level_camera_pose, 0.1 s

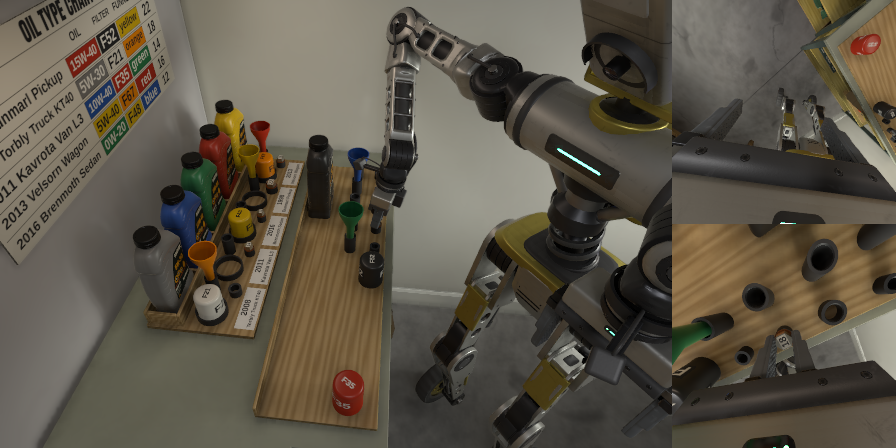R 106 763 810, -15 99 6, 37 1 93, 22. L 277 458 232, 0 100 0, -50 0 86, 110. Base. Camera 812, 0 69 72, 100 0 0
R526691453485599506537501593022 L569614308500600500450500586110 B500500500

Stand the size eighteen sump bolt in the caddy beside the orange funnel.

R527690453484599504527500596000
